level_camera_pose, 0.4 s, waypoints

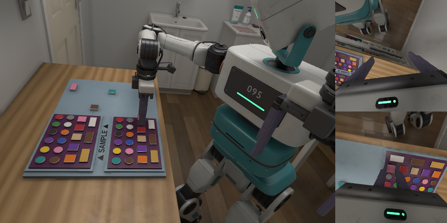R -20 507 666, 0 100 1, 13 1 -99, 29. L 270 298 262, 0 100 0, 56 0 -83, 128. Base. Camera 562, 9 58 81, 99 -15 0
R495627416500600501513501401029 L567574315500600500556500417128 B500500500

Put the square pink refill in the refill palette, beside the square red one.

R495629416500600500512500401021
